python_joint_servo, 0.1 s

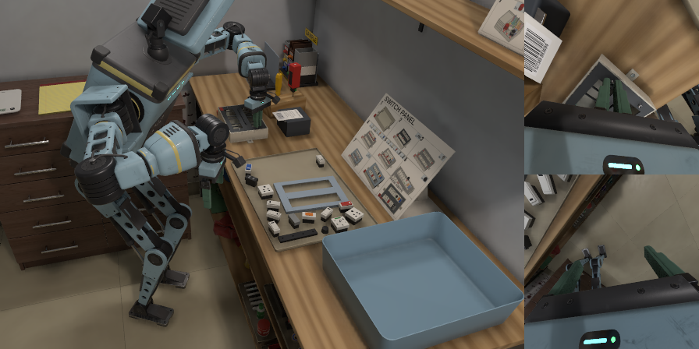R joints 128 72 -89 124 -81 97 -127, 401 -335 193, 0 0 -100, 0 -100 0, 110. L joints 123 68 -108 129 83 -79 30, 391 302 68, 2 0 -100, -51 -86 -1, 8. Torso joints 402. Base. Camera 734 -1342 1027, -15 79 -59, 98 21 4
right.servo_j([2.229, 1.256, -1.554, 2.166, -1.410, 1.697, -2.220])
right.gripper.move(0.110)
left.servo_j([2.141, 1.187, -1.880, 2.247, 1.445, -1.373, 0.527])
left.gripper.move(0.008)
torso.move(0.402)
base.move(0.000, 0.000, 0.000)

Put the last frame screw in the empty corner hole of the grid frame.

left.servo_j([2.129, 1.182, -1.884, 2.245, 1.433, -1.365, 0.533])
left.gripper.move(0.000)
